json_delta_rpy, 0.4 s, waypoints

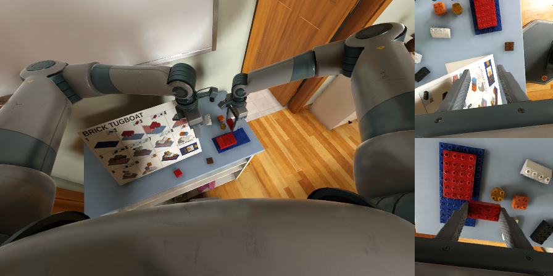R 565 -175 66, 1 0 -100, 96 29 1, 62. L 464 15 196, 6 -7 -100, -96 -28 -4, 56. Base. Head -5 61. Camera 122 -7 723, 48 -4 -87, -9 -100 0

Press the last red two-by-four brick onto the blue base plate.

{"right": {"position": {"x": -56.1, "y": -27.4, "z": -10.2}, "rotation": {"roll": 0.1, "pitch": 0.6, "yaw": 0.5}, "grip": 0.41}, "left": {"position": {"x": -2.8, "y": 118.1, "z": 67.4}, "rotation": {"roll": 0.3, "pitch": 2.3, "yaw": 0.4}}, "base": {"forward": 0.1, "left": 0.3, "turn_left": 0.0}}
